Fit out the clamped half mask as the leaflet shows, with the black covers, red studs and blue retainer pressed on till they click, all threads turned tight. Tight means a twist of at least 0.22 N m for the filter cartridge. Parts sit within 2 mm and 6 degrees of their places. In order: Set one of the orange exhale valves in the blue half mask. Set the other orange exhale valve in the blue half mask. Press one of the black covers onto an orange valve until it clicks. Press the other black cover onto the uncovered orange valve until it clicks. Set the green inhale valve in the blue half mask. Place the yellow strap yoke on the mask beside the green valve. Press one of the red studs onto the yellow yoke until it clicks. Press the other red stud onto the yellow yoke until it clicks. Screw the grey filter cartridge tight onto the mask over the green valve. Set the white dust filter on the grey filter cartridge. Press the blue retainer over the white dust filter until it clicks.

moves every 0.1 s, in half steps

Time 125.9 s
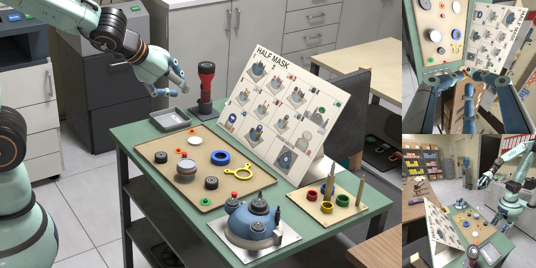C531 R491643548559571537574433510017t500481645i513508645m487507645e376564503

R500530549478464496500t500501500i499499500m501499500
R500530547478464496500t500498501i504502502m496502502
R500532549477464498500t500500501
R500532549477464498500t500500501
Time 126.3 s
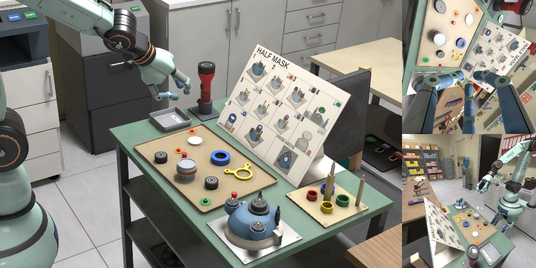C531 R490650558550577539566436540022t500480647i516509646m484509646e386563504

R500536549478464496500
R500536549480466497500
R500538549480466497500
R499540551478464496500
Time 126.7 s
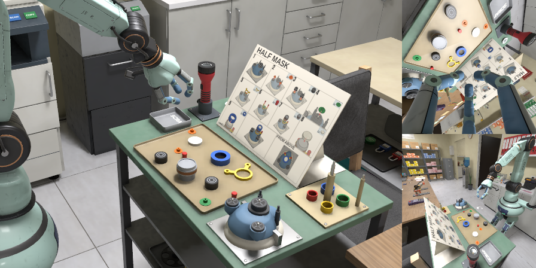C531 R490659569542582538550444566022t500481647i516509647m484509647e397563508

R497544550478464496500
R499546551478466496500
R499552551478466496500
R499556551479466499500
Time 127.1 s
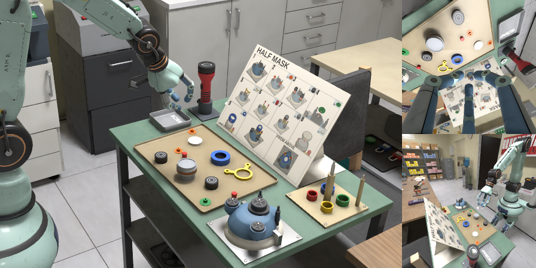C531 R490670579535588534529456585022t500481647i516509647m484509647e409565515

R500560549478466501500
R500564549475468504500
R500572549472476513500
R500578547473486522500
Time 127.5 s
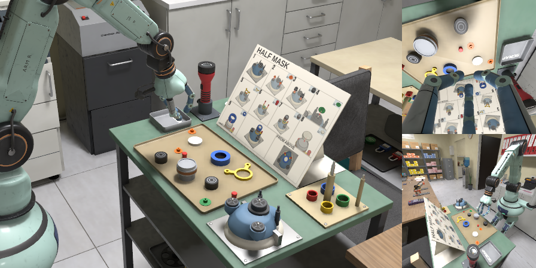C531 R489683588525594524513473595022t500481647i516509647m484509647e423571528

R500584540473494527500
R502590535473498529500
R501588526477500524500
R500580517483500517500
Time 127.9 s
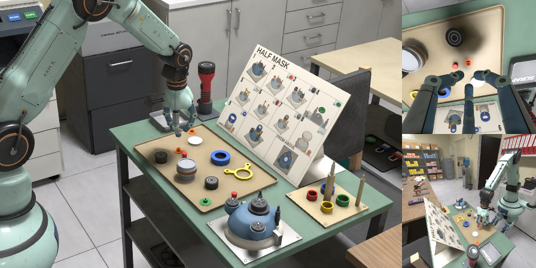C531 R489704596503600503513496599022t500481647i516509647m484509647e438585544

R499562508490500509500
R501542504496500505500
R499524502
hold
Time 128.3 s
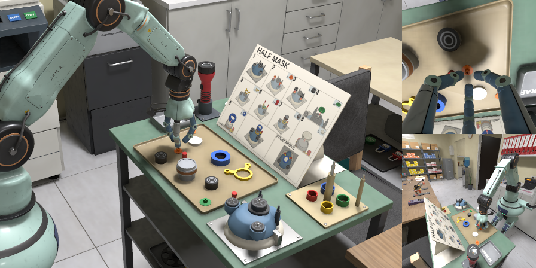C531 R489712596500600500513500599022t500481647i516509647m484509647e443593550

hold
R501498498
hold
hold
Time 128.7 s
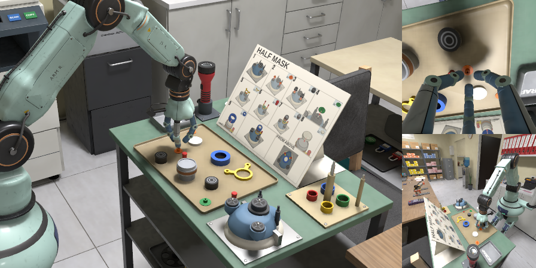C531 R489712596500600500513500599022t500481647i516509647m484509647e443593549

R499510496
R498520493
R498524493
R499520497
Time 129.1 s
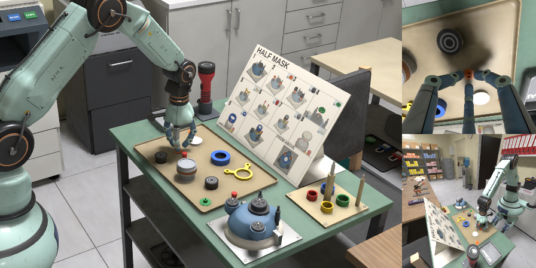C531 R489715595500600500513500599022t500481647i516509647m484509647e444594550

R500516500
R502514501
hold
R500502500
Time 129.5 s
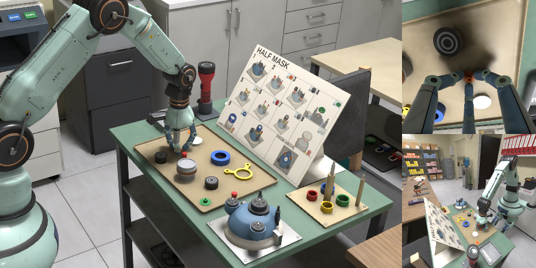C531 R489718595500600500513500599022t500481647i516509647m484509647e445595551

Rt500506500i496498500m504498500
hold
Rt500506500i496497500m505498500
Rt500506500i495497500m505497500
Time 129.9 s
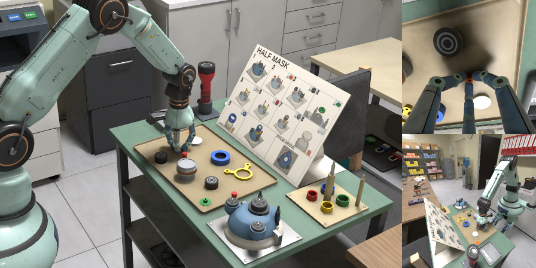C531 R489718595500600500513500599014t500486647i513508647m487508647e445595551

Rt500506500i499500500m501500500
Rt500506499
Rt500503498i495497497m505497497
Rt500503498i493495497m507495497
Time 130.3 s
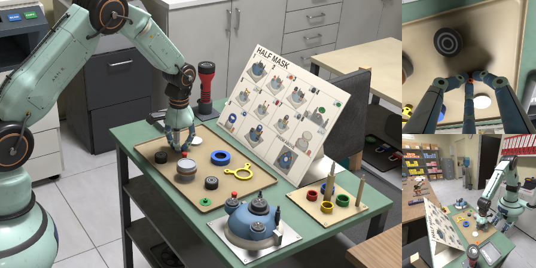C531 R489718595500600500513500599011t500490647i513508647m487508647e445595551

Ri493496497m507496497
Rt500503498i493496497
hold
hold
